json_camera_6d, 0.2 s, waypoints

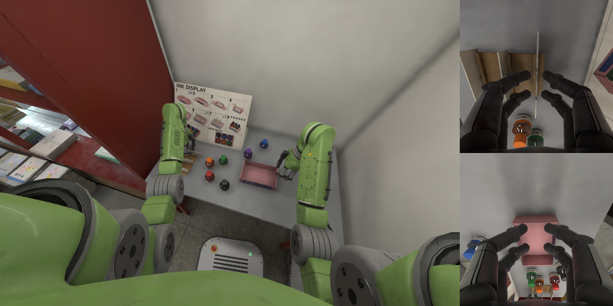R 232 80 682, -15 52 84, -27 79 -54, 25, tips 18 -21 147, 18 20 147, -18 20 147, -18 -20 147. L -225 -18 827, 0 56 83, 30 -79 54, 17, tips 19 16 146, 18 -16 147, -18 -17 147, -18 16 147. Base. Camera 720, 0 -57 -82
{"right": {"position": [0.232, 0.080, 0.682], "rotation": [0.950, 0.311, -0.025, -0.274, 0.794, -0.543], "gripper": 0.025, "thumb": [0.018, -0.021, 0.147], "index": [0.018, 0.020, 0.147], "middle": [-0.018, 0.020, 0.147], "ring": [-0.018, -0.020, 0.147]}, "left": {"position": [-0.225, -0.018, 0.827], "rotation": [-0.953, -0.251, 0.172, 0.304, -0.786, 0.538], "gripper": 0.017, "thumb": [0.019, 0.016, 0.146], "index": [0.018, -0.016, 0.147], "middle": [-0.018, -0.017, 0.147], "ring": [-0.018, 0.016, 0.147]}, "base": [0.000, 0.000, 0.000]}

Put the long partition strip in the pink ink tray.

{"right": {"position": [0.225, 0.075, 0.680], "rotation": [0.940, 0.341, 0.028, -0.271, 0.792, -0.548], "gripper": 0.030, "thumb": [0.018, -0.023, 0.147], "index": [0.018, 0.023, 0.147], "middle": [-0.018, 0.023, 0.147], "ring": [-0.018, -0.023, 0.147]}, "left": {"position": [-0.225, -0.013, 0.835], "rotation": [-0.953, -0.250, 0.171, 0.303, -0.788, 0.536], "gripper": 0.008, "thumb": [0.018, 0.011, 0.146], "index": [0.018, -0.011, 0.147], "middle": [-0.018, -0.012, 0.147], "ring": [-0.018, 0.010, 0.147]}, "base": [0.000, 0.000, 0.000]}
